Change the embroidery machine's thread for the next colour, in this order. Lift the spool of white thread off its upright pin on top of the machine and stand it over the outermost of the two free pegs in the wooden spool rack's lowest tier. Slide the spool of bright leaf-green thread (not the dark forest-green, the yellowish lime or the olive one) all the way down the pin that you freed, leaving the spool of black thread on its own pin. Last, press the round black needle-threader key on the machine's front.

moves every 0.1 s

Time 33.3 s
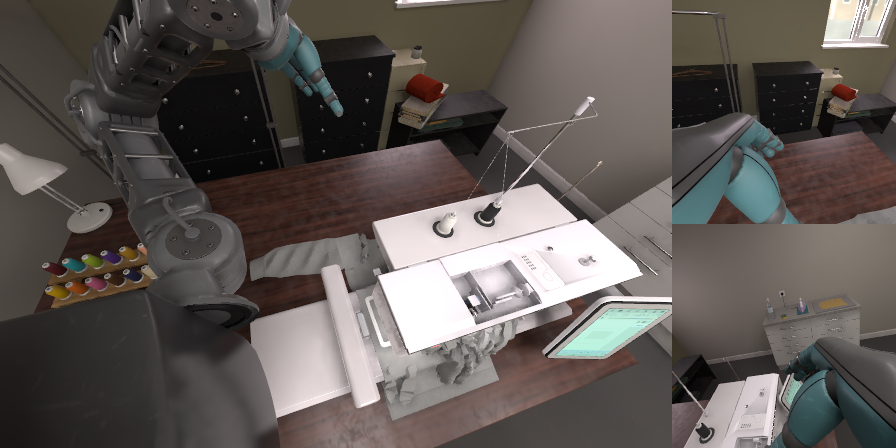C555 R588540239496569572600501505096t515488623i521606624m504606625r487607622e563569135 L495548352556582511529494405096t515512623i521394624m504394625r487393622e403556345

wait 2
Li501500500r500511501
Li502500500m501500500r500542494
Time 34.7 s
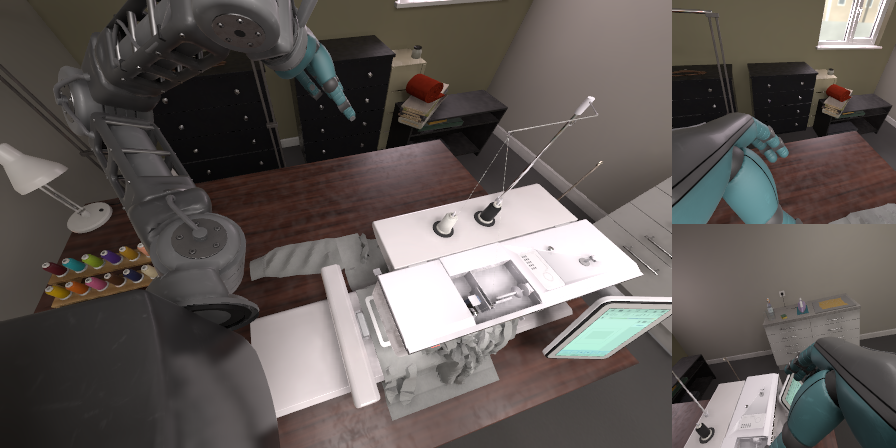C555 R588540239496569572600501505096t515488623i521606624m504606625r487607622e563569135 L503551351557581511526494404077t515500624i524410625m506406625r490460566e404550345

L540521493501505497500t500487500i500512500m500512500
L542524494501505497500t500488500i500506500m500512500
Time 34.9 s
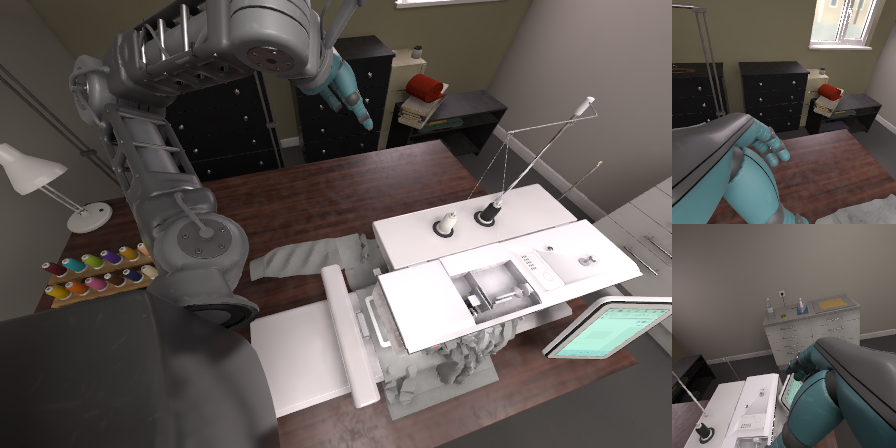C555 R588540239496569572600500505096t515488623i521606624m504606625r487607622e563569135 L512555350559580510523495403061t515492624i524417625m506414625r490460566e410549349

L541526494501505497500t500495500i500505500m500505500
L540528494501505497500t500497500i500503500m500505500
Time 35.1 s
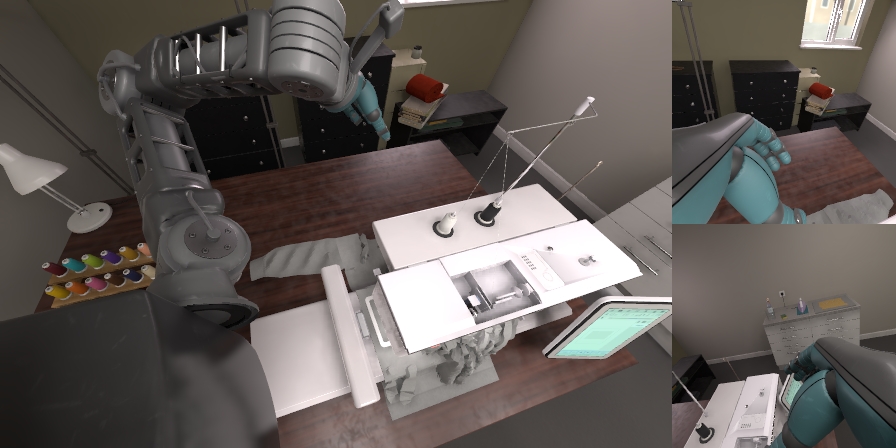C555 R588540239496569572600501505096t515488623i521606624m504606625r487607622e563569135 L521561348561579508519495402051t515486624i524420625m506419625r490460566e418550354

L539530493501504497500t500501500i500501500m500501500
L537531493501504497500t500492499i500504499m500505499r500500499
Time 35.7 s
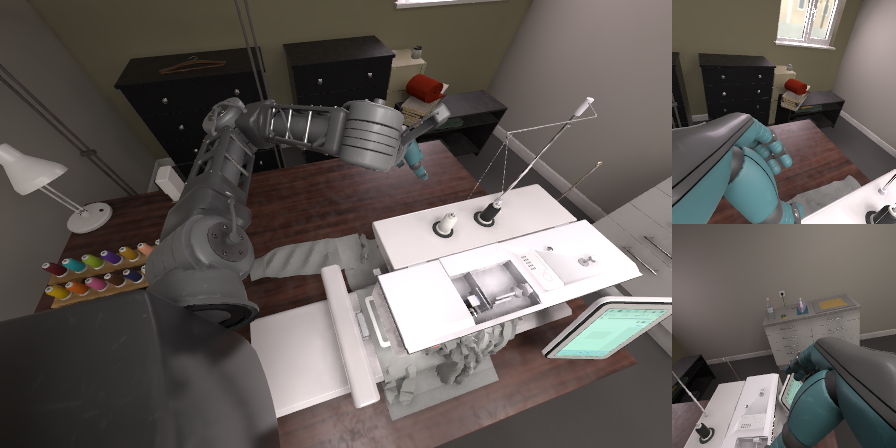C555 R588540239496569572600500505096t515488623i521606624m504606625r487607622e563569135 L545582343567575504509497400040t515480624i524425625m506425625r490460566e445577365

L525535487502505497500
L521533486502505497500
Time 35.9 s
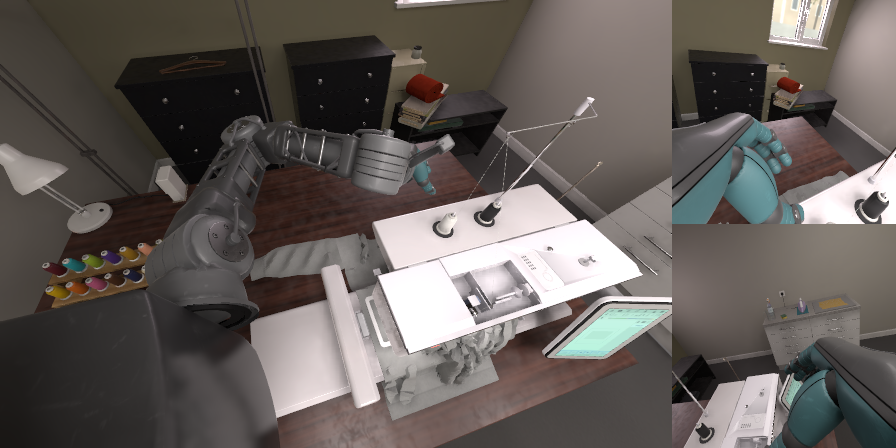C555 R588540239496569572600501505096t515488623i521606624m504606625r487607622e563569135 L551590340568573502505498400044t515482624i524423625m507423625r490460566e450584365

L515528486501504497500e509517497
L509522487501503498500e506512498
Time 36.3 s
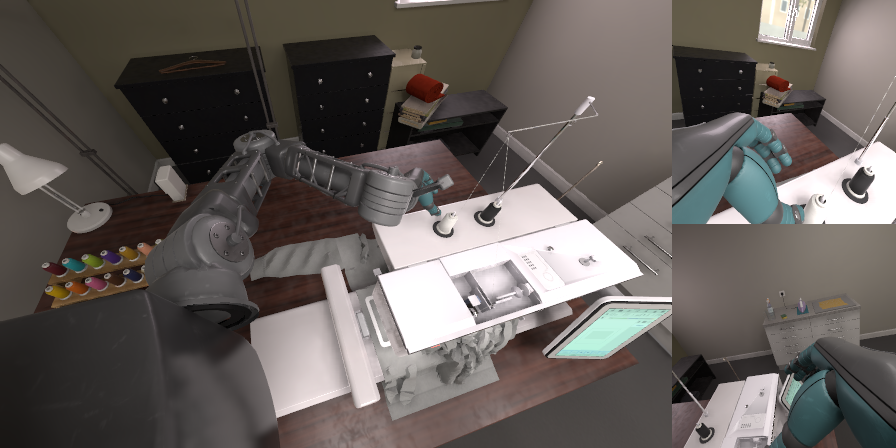C555 R588540239496569572600501505096t515488623i521606624m504606625r487607622e563569135 L556599335570571500500500400045t515483624i524423625m507423625r490460566e454591363

L500501499
hold
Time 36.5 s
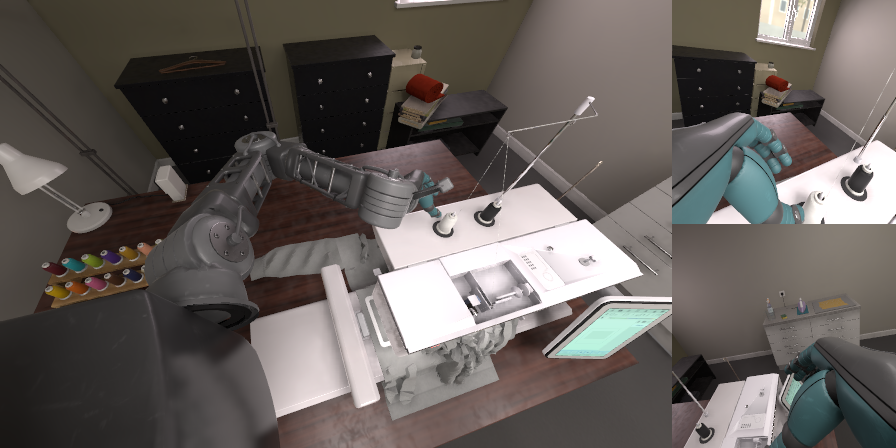C555 R588540239496569572600501505096t515488623i521606624m504606625r487607622e563569135 L556600335571571500500500400045t515483624i524423625m507423625r490460566e454591363

L500500500
L504504501
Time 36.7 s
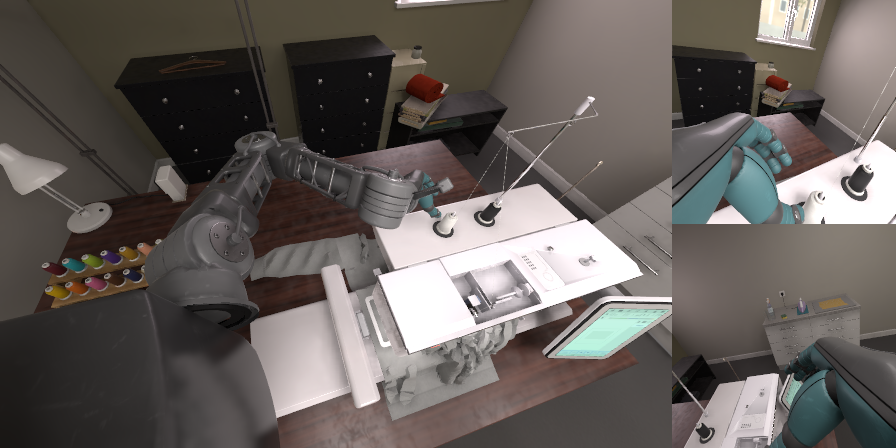C555 R588540239496569572600501505096t515488623i521606624m504606625r487607622e563569135 L556600334570571500500500400045t515483624i524423625m507423625r490460566e454591363

L509510501
L514515501
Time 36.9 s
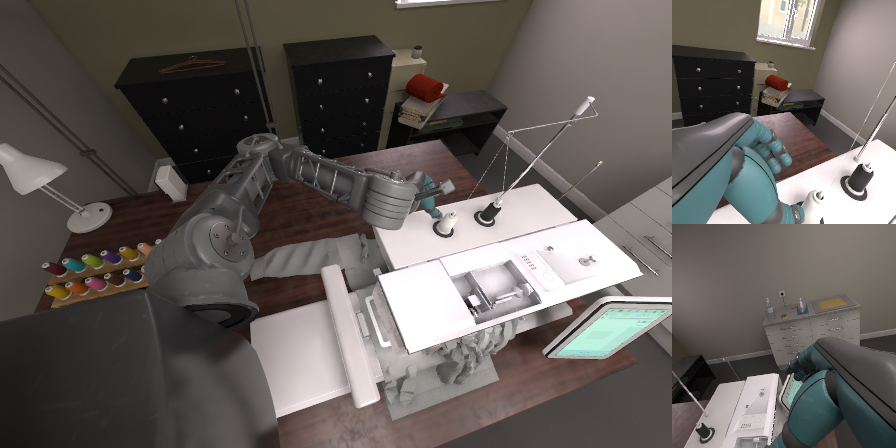C555 R588540239496569572600501505096t515488623i521606624m504606625r487607622e563569135 L558602335570571500500500400045t515483624i524423625m507423625r490460566e455593363

L517518502499500499500
L518519501
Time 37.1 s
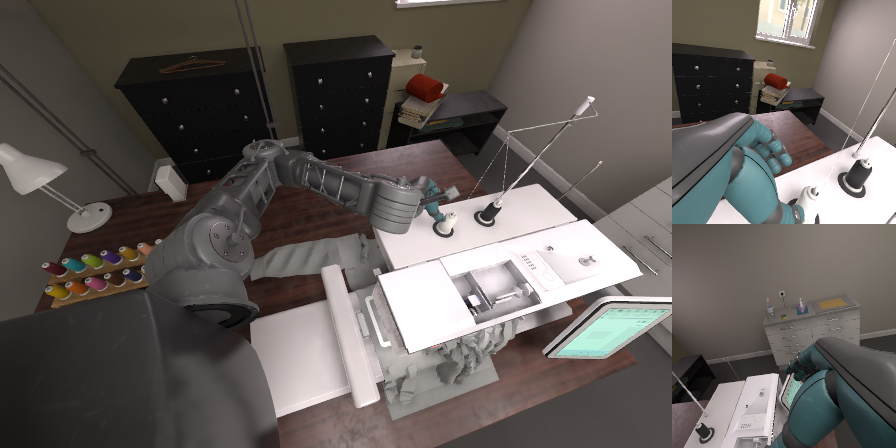C555 R588540239496569572600501505096t515488623i521606624m504606625r487607622e563569135 L562606335571571499500500400045t515483624i524423625m507423625r490460566e457596362

L517518500
L516516500
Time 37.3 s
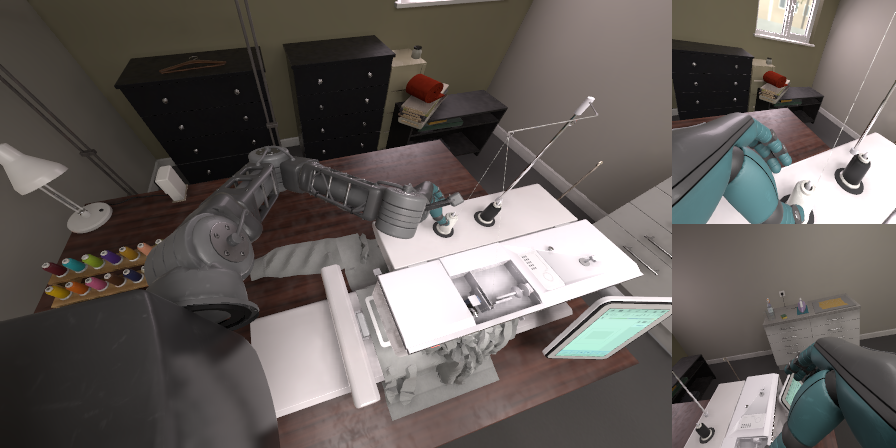C555 R588540239496569572600501505096t515488623i521606624m504606625r487607622e563569135 L565610335571571499500499400045t515483624i524423625m507423625r490460566e460600360

L514514500
L512512500
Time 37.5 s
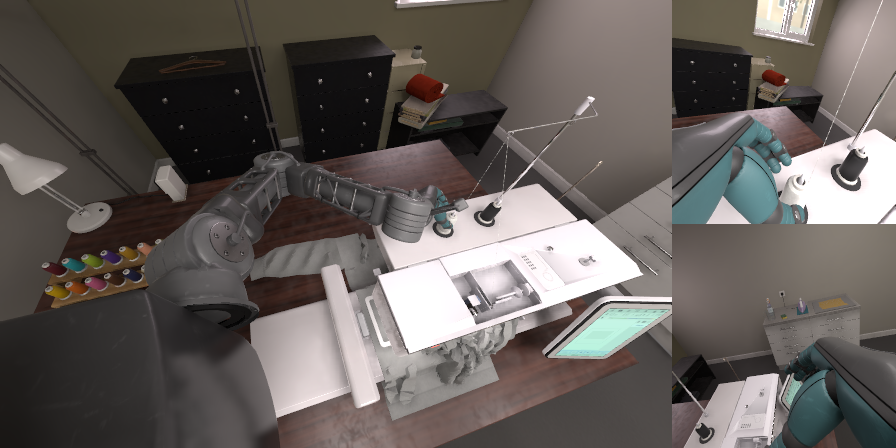C555 R588540239496569572600501505096t515488623i521606624m504606625r487607622e563569135 L569613335571570499500499400045t515483624i524423625m507423625r490460566e462603359

L510510500
L507507500
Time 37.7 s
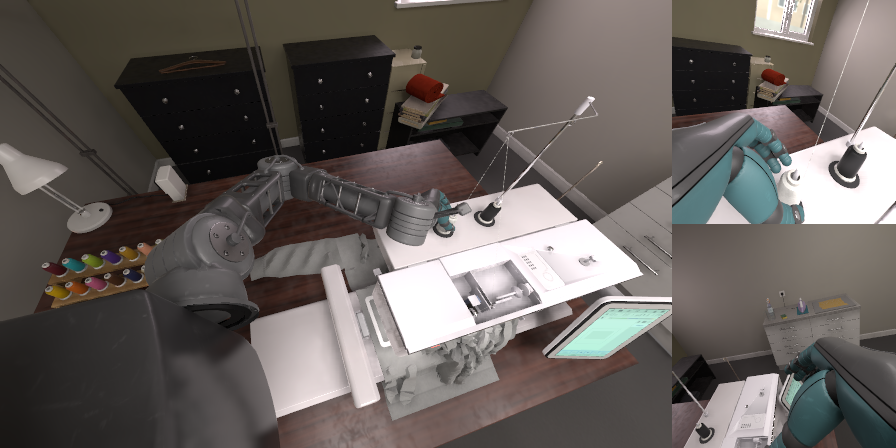C555 R588540239496569572600501505096t515488623i521606624m504606625r487607622e563569135 L571615335571571499500500400045t515483624i524423625m507423625r490460566e463604358

hold
hold
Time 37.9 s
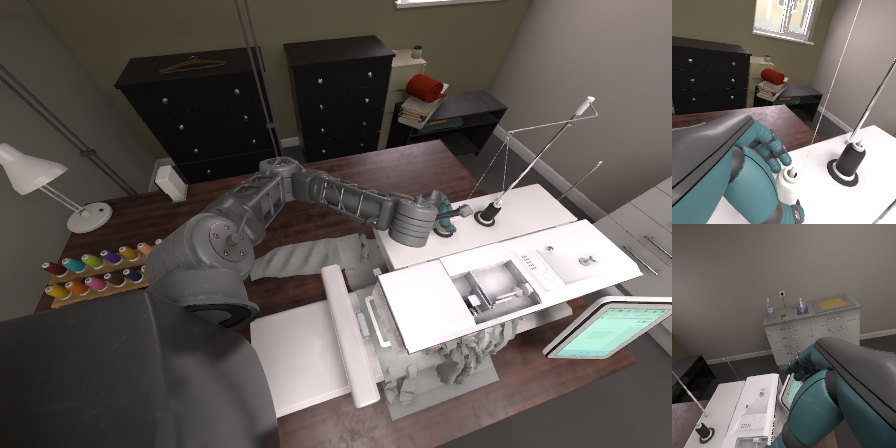C555 R588540239496569572600501505096t515488623i521606624m504606625r487607622e563569135 L572616335571570499499500400045t515483624i524423625m507423625r490460566e464605358

hold
Lt500495500i500505500m500504500
hold
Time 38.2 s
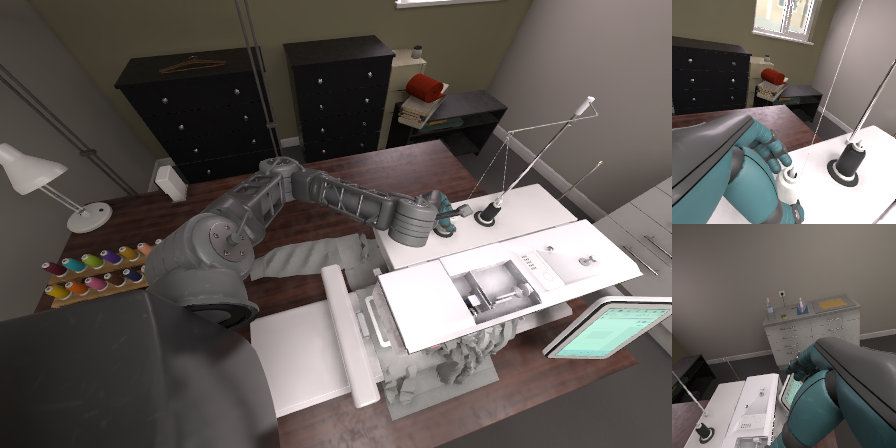C555 R588540239496569572600501505096t515488623i521606624m504606625r487607622e563569135 L572616335571570499499500400043t515482624i524424625m507424625r490460566e464605358

Li500505500m500504500
Lt500497500i500504500m500504500
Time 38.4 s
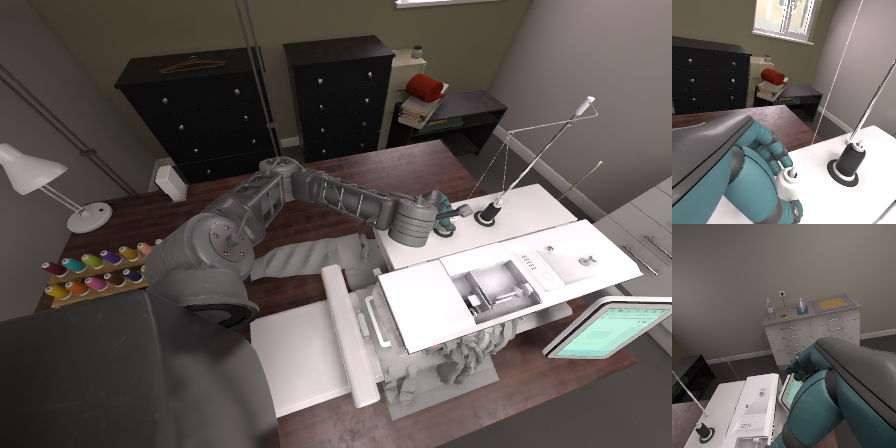C555 R588540239496569572600501505096t515488623i521606624m504606625r487607622e563569135 L572616335571570499499500400035t515478624i524428625m507427625r490460566e464605358

Lt500497500i500504500m500504500
Lt500497500i500504500m500504500
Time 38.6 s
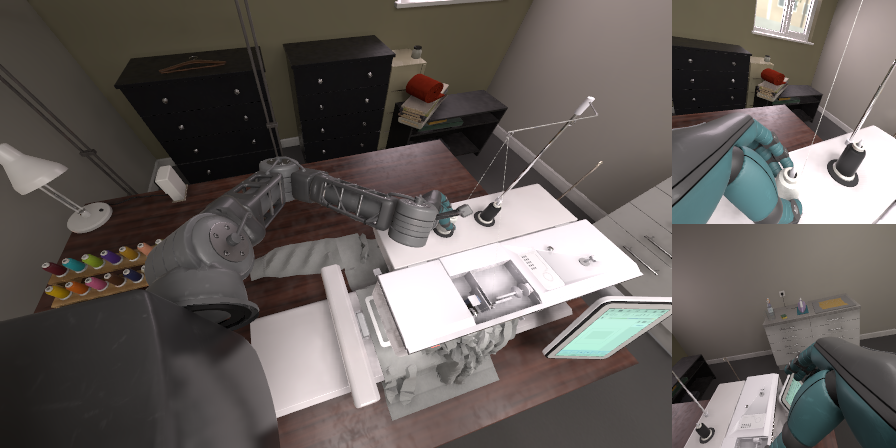C555 R588540239496569572600501505096t515488623i521606624m504606625r487607622e563569135 L572616335571570499500500400031t515477624i524431625m507430625r490460566e464605358

Lt500497500i500504500m500504500
Lt500497500i500504500m500504500
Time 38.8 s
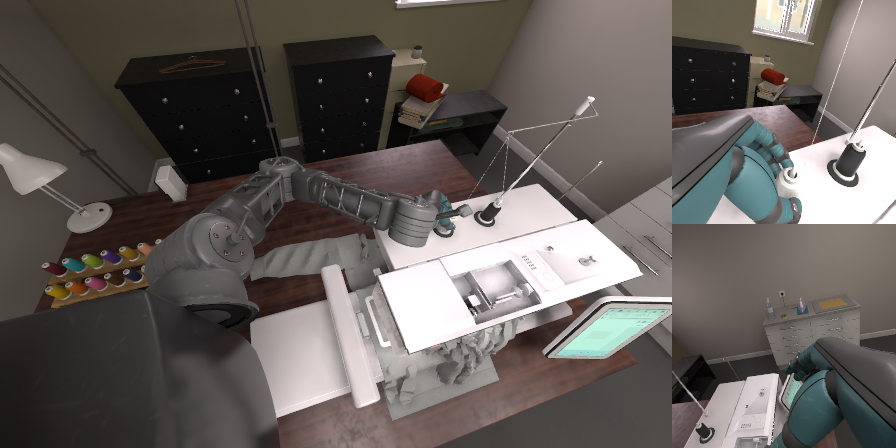C555 R588540239496569572600501505096t515488623i521606624m504606625r487607622e563569135 L572616335571570499500500400028t515476624i524433625m507432625r490460566e464605358

Lt500496500i500505500m500504500
Lt500499500i500501500m499500500
Lt500493498i499502499m499502499r500500498
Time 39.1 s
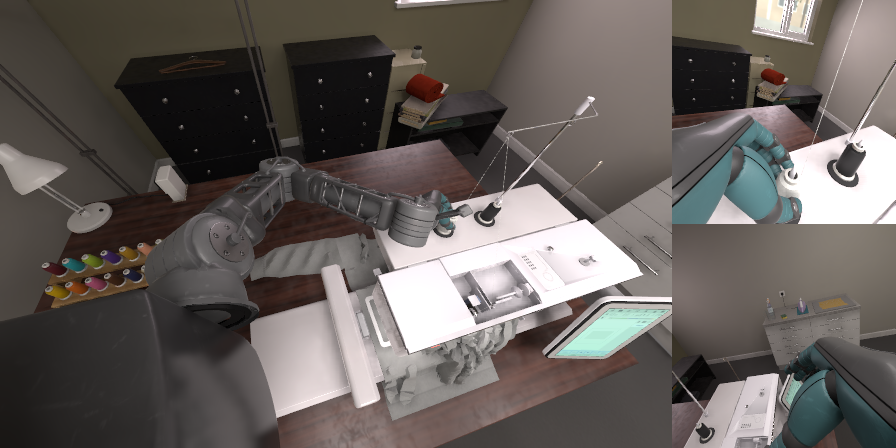C555 R588540239496569572600501505096t515488623i521606624m504606625r487607622e563569135 L572616335571570499500500400027t515476625i524434626m507434625r490460566e463605358

Lt501486497i499505498m499505498r500500497
Lt501483495i499508497m500507497
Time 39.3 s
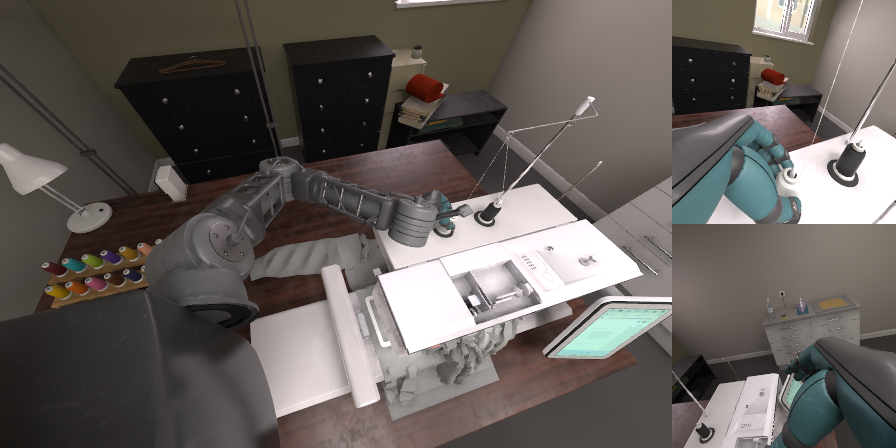C555 R588540239496569572600501505096t515488623i521606624m504606625r487607622e563569135 L572616335571570499500500400026t515475624i524434625m506433625r490460565e463605358

Li499508498r500500497
L500496500t501484496i499509498m500508497r500500497
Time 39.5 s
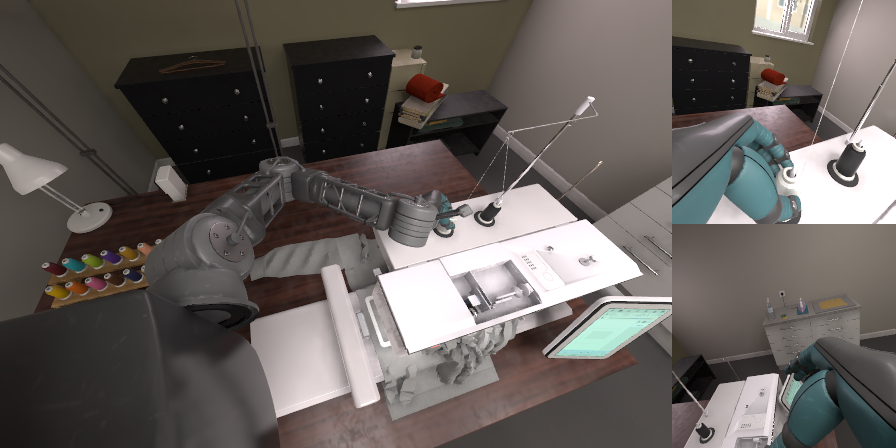C555 R588540239496569572600501505096t515488623i521606624m504606625r487607622e563569135 L572616335571570499500500400024t515473624i524434625m506434625r490460564e463605358

L500488500
L500480500r500500497
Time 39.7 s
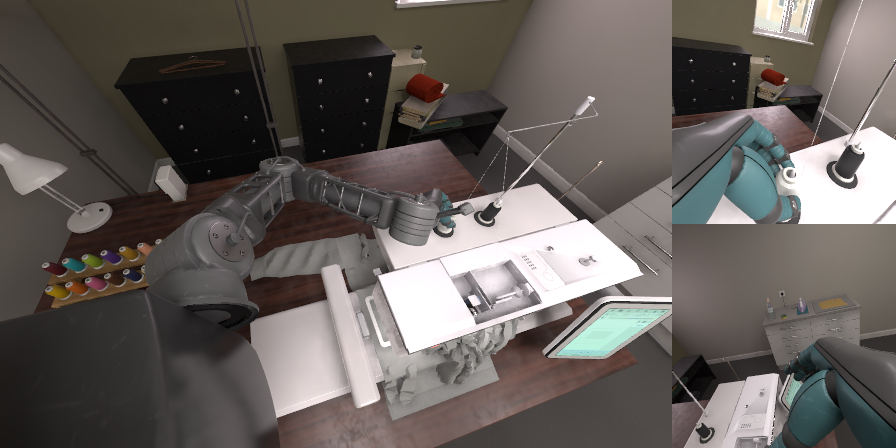C555 R588540239496569572600501505096t515488623i521606624m504606625r487607622e563569135 L572615335571571499500500400024t515473624i524435625m506434625r490460562e464605358

L500475501e508492502
L500471501r500499497e510491502
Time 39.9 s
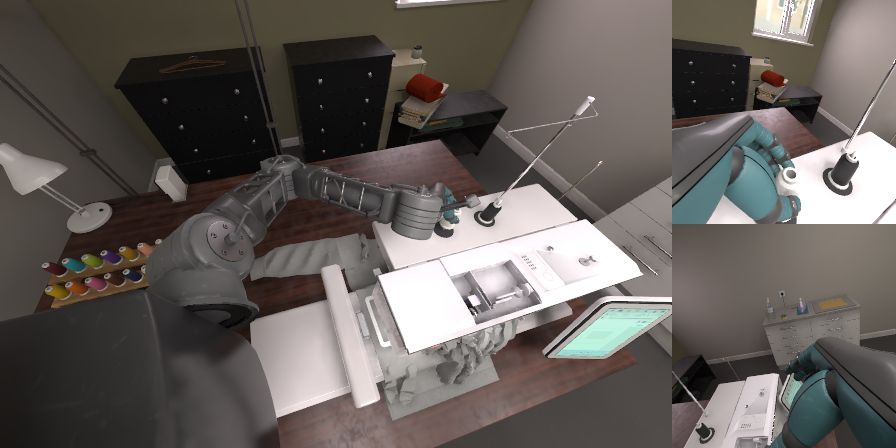C555 R588540239496569572600501505096t515488623i521606624m504606625r487607622e563569135 L572608335571570499500499400024t515473624i524435625m506434625r490460560e466603358

L500468500e511493501
L501470499e512494500
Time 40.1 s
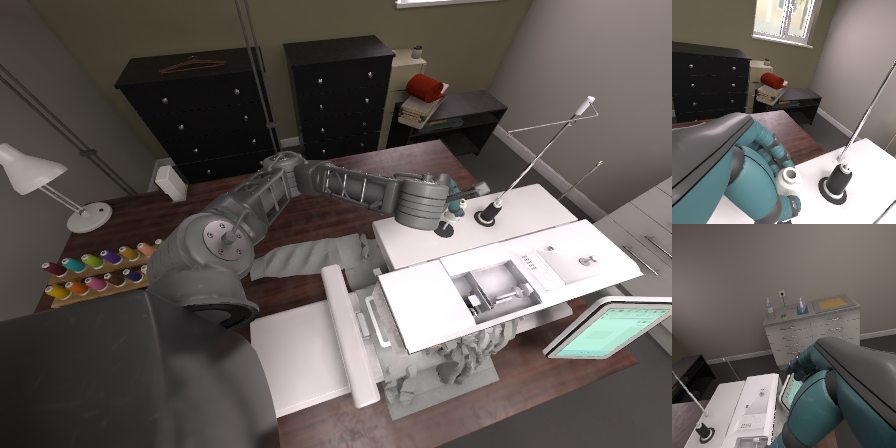C555 R588540239496569572600501505096t515488623i521606624m504606625r487607622e563569135 L571601335571570499500499400024t515473624i524435625m506434625r490459558e468602359

L501474500m500508498r500499498
L500482500
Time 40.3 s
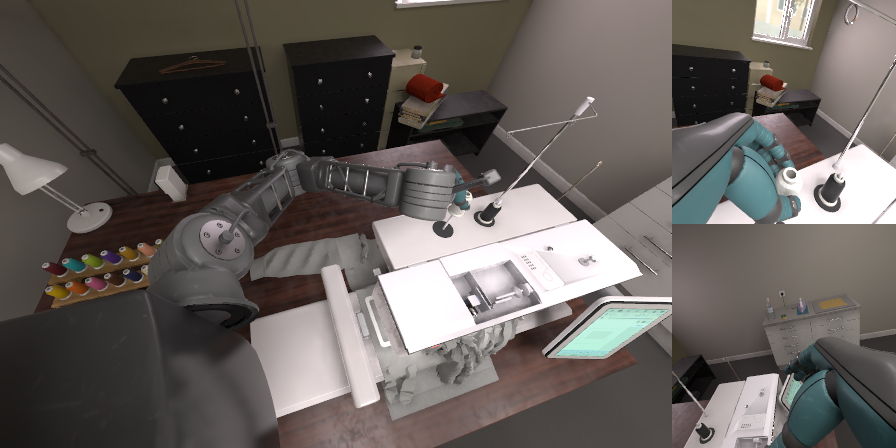C555 R588540239496569572600501505096t515488623i521606624m504606625r487607622e563569135 L572595335571570499500499400024t515473624i524435625m506434625r490459557e471600359

L500492500
Lr500499499
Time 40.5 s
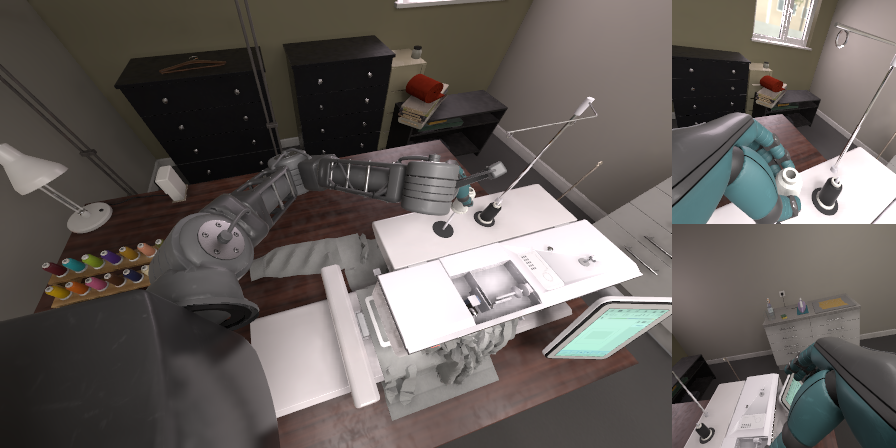C555 R588540239496569572600501505096t515488623i521606624m504606625r487607622e563569135 L572593335571571499500499400024t515473624i524435625m506434625r490458556e472600359

hold
L500500500
B500500502
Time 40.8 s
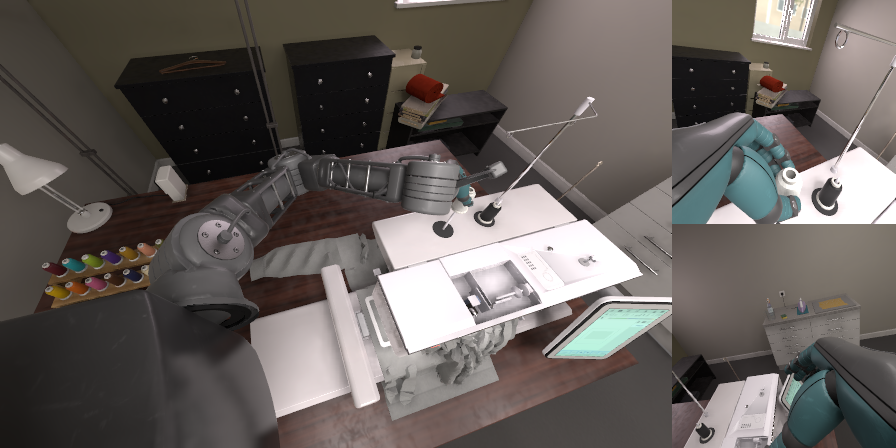C555 R588540239496569572600501505096t515488623i521606624m504606625r487607622e563569135 L572593335571570499500499400024t515473624i524435625m506434625r490457556e472600358

B500499506
B500499512
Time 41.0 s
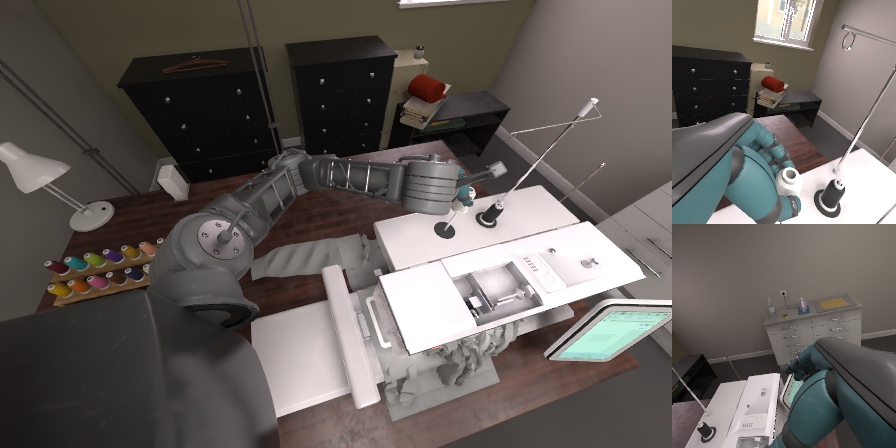C555 R588540239496569572600501505096t515488623i521606624m504606625r487607622e563569135 L572593335571570499500499400024t515473624i524435625m506434625r490457556e472600359

B500498520
B500497527
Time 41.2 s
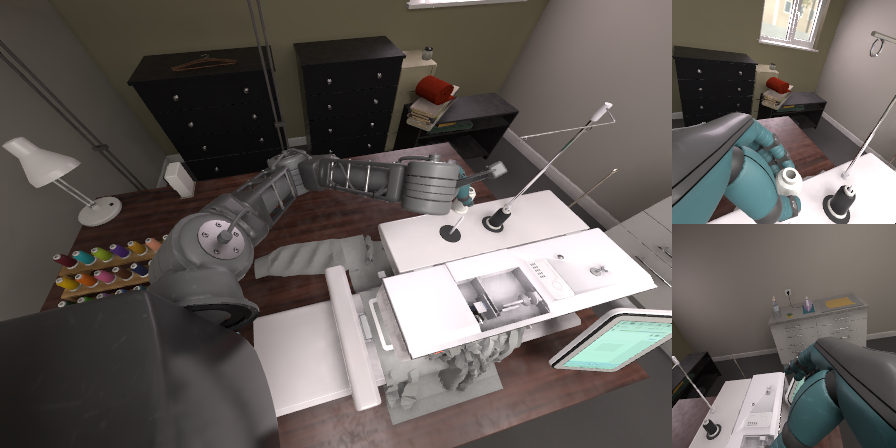C555 R588540239496569572600501505096t515488623i521606624m504606625r487607622e562569134 L572593335571570499500499400024t515473624i524435625m506434625r490457556e473600359

B500496533
B500495539
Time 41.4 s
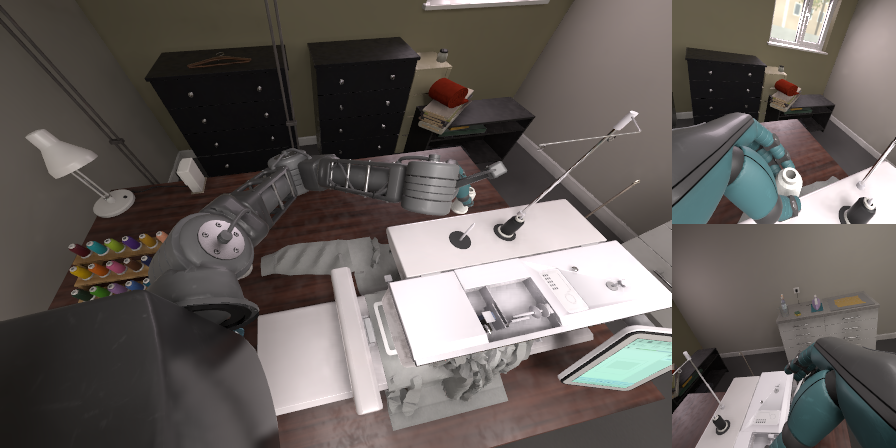C555 R588540239496569572600501505096t515488623i521606624m504606625r487607622e562569134 L572593335571570499500499400024t515473624i524435625m506434625r490457556e474600359

B499495545
B499494551
